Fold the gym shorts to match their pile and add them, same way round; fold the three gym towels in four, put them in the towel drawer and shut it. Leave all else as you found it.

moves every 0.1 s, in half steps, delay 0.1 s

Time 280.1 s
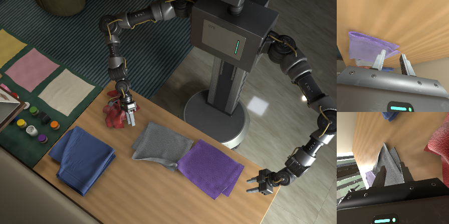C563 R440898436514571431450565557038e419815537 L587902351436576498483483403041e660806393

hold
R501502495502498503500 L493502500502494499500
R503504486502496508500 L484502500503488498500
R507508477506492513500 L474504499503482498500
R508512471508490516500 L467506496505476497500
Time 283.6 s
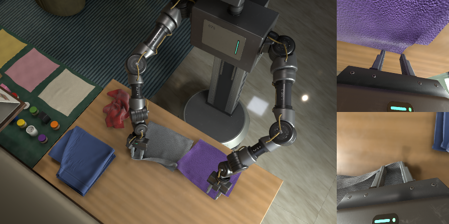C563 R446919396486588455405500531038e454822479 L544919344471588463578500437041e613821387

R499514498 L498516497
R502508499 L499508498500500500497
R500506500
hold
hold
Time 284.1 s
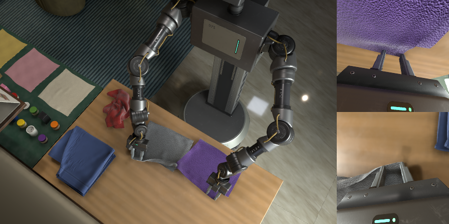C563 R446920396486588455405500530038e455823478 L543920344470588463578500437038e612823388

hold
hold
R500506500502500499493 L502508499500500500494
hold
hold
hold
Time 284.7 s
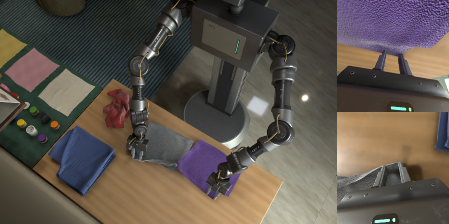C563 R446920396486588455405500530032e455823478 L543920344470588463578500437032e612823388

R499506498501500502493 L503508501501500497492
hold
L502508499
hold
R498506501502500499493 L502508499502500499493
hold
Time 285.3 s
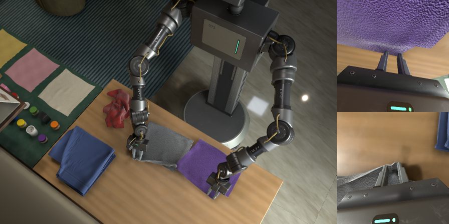C563 R446920396486588455405500530019e455823478 L543920344470588463578500438019e612823388

R497506499
hold
R497506499500500500492 L502508499500500500492
hold
R498506501
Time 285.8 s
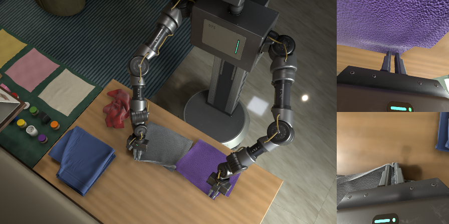C563 R446920396486588455405501530011e455823478 L543920344470588463578501438011e612823388

L503508501501500497500
R498506501501502502495 L503508501501500497494
R498506501501502502495 L503508501502500499494
hold
R498506501502500499500
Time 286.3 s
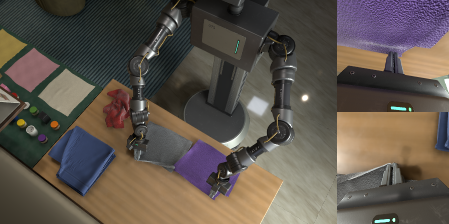C563 R446920396485588455405500531005e455823478 L543920344470588463578501438001e612823388

hold
R497506499502500499490
hold
hold
R498506501
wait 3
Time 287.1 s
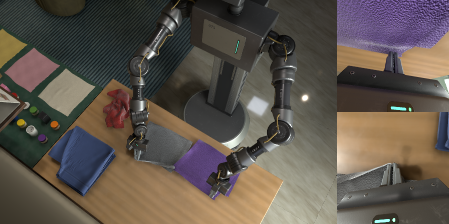C563 R446920396486588455405500531004e455823478 L543920344470588463578501438001e612823388

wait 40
L502502499
L502496499
L502492499
L500488500
hold
hold
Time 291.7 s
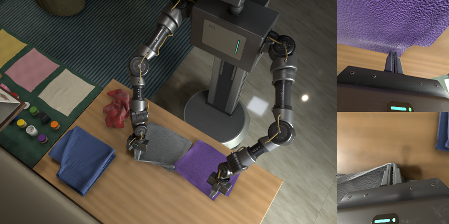C563 R446920396486588455405500531004e455823478 L544918344470588464578500438001e613821387

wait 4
L497502499
hold
hold
hold
L497500499499500498516
L497498499499500498533
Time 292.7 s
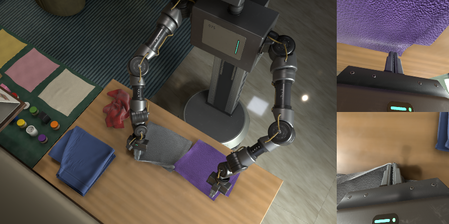C563 R446920396486588455405500531004e455823478 L544918344471588464578500438001e612821387

L497498502
L497500502500500500531
L497500502
L497500502
hold
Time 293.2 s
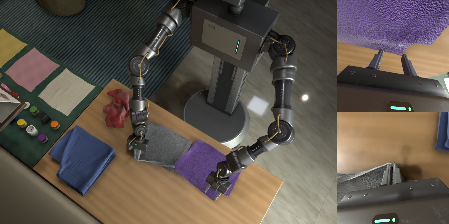C563 R446920396486588455405500531004e455823478 L543918345471588463578500438050e612821387

hold
hold
L497504499
L498506501
L497510502
L497510502
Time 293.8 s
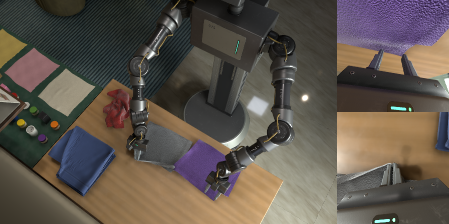C563 R446920396486588455405500531004e455823478 L542919345471588463578500438050e611822388

L497512502
L497512502
L497510502
L497510502
L497510502
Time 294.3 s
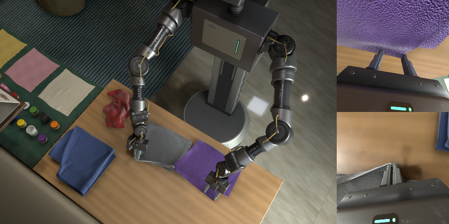C563 R446920396486588455405500531004e455823478 L542920345471588463578500438050e611823388

hold
hold
L497510502502500499493
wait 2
L500510500
L500510500500502500493
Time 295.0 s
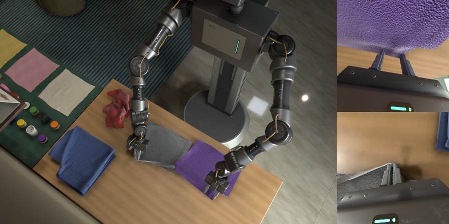C563 R446920396486588455405500531004e455823478 L542920346471588463578500438043e610823388

hold
hold
hold
L503510501502500499492
hold
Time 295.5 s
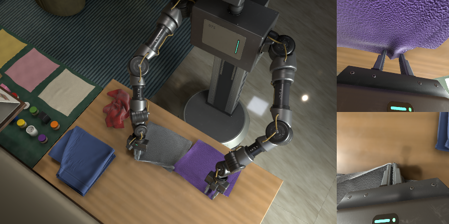C563 R446920396486588455405500531004e455823478 L541920346470588463578500437029e611823388

hold
hold
L502510499501500497493
hold
hold
hold
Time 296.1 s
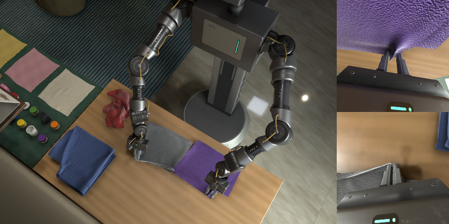C563 R446920396486588455405500531004e455823478 L541920346470588463578500437022e610823388

L503510501502500499493
hold
hold
hold
L503510501500500500493
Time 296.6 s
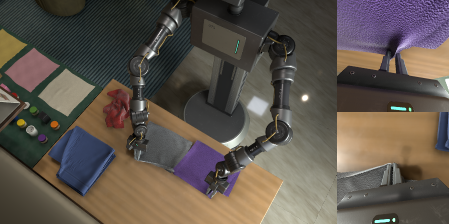C563 R446920396486588455405500531004e455823478 L541920346470588463578500437009e610823388

hold
L503510501501500497500
hold
L503510501501500497495
L503510501502500499500
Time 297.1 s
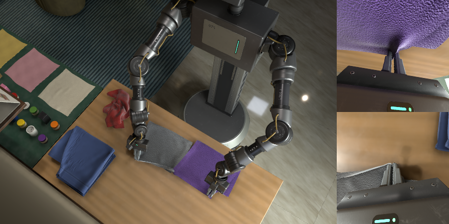C563 R446920396486588455405500531004e455823478 L541920346470588463578500437004e610823388

hold
hold
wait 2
R500494504500502500500 L503498501
R504480507498506501500 L504484502500498500500
R506462510497510502500e475462508 L505464504497496502500
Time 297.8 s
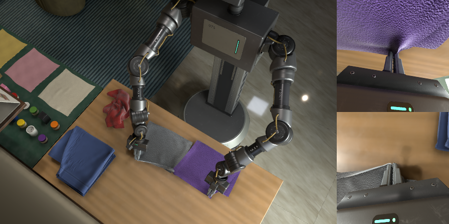C563 R447919396485588455405500532004e453821479 L541920346470588463578500437004e612822388

R510446517497514502500 L506444506495496503500
R513434522495514503500 L508432509493496504500
R515430524492512502500 L509430511493496504500
R517430527490510503500 L508430514491496505500
R518430529490510506500 L508430514492496507500e535460493
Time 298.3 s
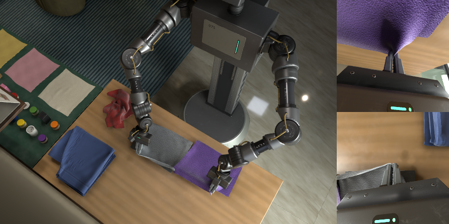C563 R450902402478584451409500542004e444809484 L543902348468584457580500440004e621813385

R520430530490510506500 L512430516492496507500
R521430531491512505500 L512428516490496506500
R520430530491512505500 L512428516490496506500
R517428527490510506500e493456504 L511430514490496506500
R512428521490510506500e496456498 L509430511491496505500
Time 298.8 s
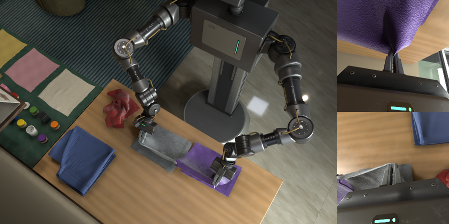C563 R455886409469579447413500550004e439799487 L546885352465579450582500443004e630804384

R508428514491510505500e504456495 L504428507491496505500
R504428507490508503500e501460497 L504428502492496507500
R501428502489504505500e500456507 L502428499491500508500
R499426498489500505500 L499424498492502510500
R499426498490496503500 L499424498494504509500
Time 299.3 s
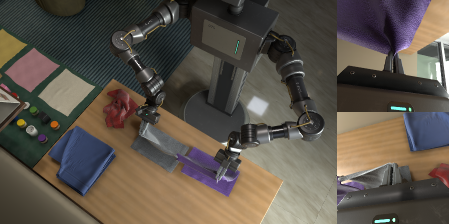C563 R457864411463571440415501553004e439787488 L547865353460572443582501443004e635796385

R497424499489496502500 L498424497494504509500
R499424498488496503500 L498424497494504509500
R498424497488496503500 L495424496492504510500
R497424495489496502500 L497424495492504510500e520466506
R497422495489496502500 L497422495492504510500
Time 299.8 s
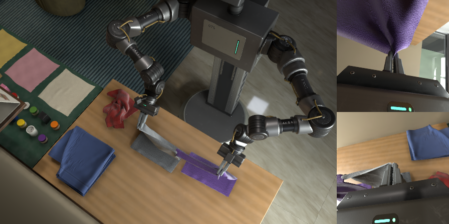C563 R456845410465564432413505549004e436777494 L546845352452564440580504440004e641788386

R497420495488496503500e496454524 L497420495495504510500
R496420493488496503500 L495420491495504510500
R495420491488496503500 L494418490494506509500
R493422492489496502500 L493422488492506510500
R492422491489496502500 L493422485492504510500
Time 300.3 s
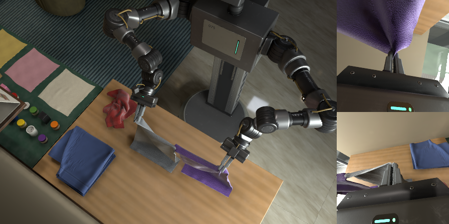C563 R455826409465557425411507546004e435767500 L545826350445557439577506436004e646781388

R491424489489496502500 L493424485494504509500
R491432489489496502500 L492432486495504508500e509478506
R493448492491496501500 L493448488495504508500e506480506
R494462494494498501500 L495462491e505486504
R496480498 L498480497
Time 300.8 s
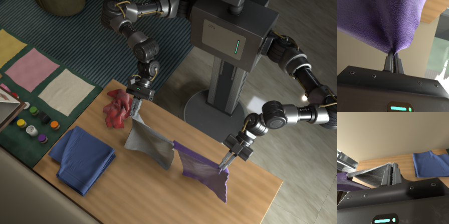C563 R453809406467550420410509542004e433762505 L543809347439550438574508433004e648776390

R499492498
hold
L500500500
hold
hold
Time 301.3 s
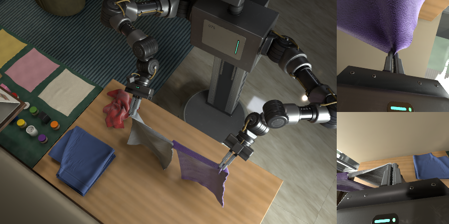C563 R453807406467549420410508542004e434761505 L543808346439550438574508433004e648775390

L503498501
R499502503
hold
R498500501 L501500502
hold
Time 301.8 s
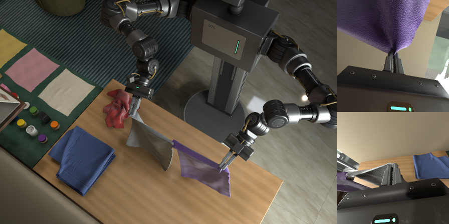C563 R453808406467549420410508542004e433761506 L543808346439550438574508433004e648775390

hold
hold
hold
hold
hold
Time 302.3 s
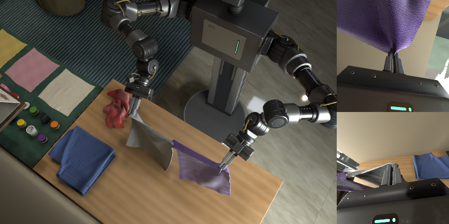C563 R453808406467549420410509542004e433761506 L543808346439550438574508433004e648776390

hold
hold
hold
hold
hold
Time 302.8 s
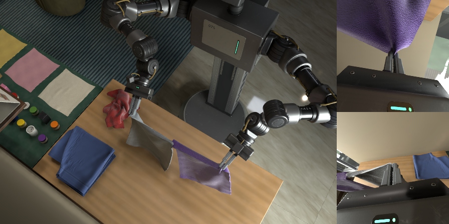C563 R453808406467549420410509542004e433761506 L543808346439550438574508433004e648776390

hold
hold
hold
hold
hold
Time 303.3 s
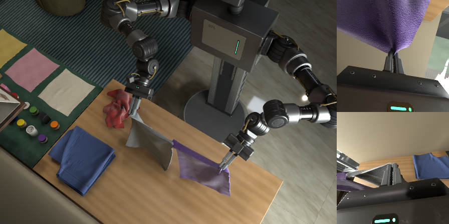C563 R453808406467549420410509542004e433761506 L543808346439550438574508433004e648776390

hold
hold
hold
hold
hold
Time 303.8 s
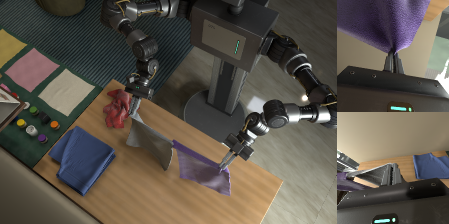C563 R453808406467549420410509542004e433761506 L543808346439550438574508433004e648776390

hold
hold
hold
hold
hold
